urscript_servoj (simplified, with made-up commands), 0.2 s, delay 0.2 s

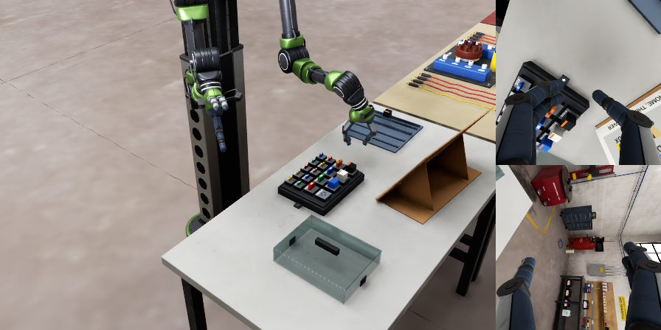R joints 31 -1 141 0 -100 -1, 504 -469 1258, 85 -49 -17, 15 -8 99, 126, tips 0 -75 146, 12 74 147, -12 74 147. L joints -15 6 96 -29 -78 -127, 532 144 938, -4 -4 -100, 80 60 -6, 42, tips 0 30 145, 12 -29 147, -12 -29 147. Torso joints 763. Base. Camera 1425 -1189 1966, -61 54 -58, 68 73 -4
right: servoj([0.5367, -0.0177, 2.4609, 0.0080, -1.7401, -0.0098])
right: rq_move(0)
right: set_thumb([0.000, -0.075, 0.146])
right: set_index([0.012, 0.074, 0.147])
right: set_middle([-0.012, 0.074, 0.147])
left: servoj([-0.2658, 0.0979, 1.6712, -0.4986, -1.3626, -2.2213])
left: rq_move(171)
left: set_thumb([0.000, 0.030, 0.145])
left: set_index([0.012, -0.029, 0.147])
left: set_middle([-0.012, -0.029, 0.147])
set_torso([0.763])
set_base([0.000, 0.000, 0.0000])

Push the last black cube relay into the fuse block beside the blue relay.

right: servoj([0.5355, -0.0174, 2.4601, 0.0064, -1.7399, -0.0090])
left: servoj([-0.0330, 0.0073, 1.7761, -0.5288, -1.4089, -2.1796])
left: rq_move(170)
left: set_index([0.012, -0.028, 0.146])
set_base([0.000, 0.000, 0.0002])
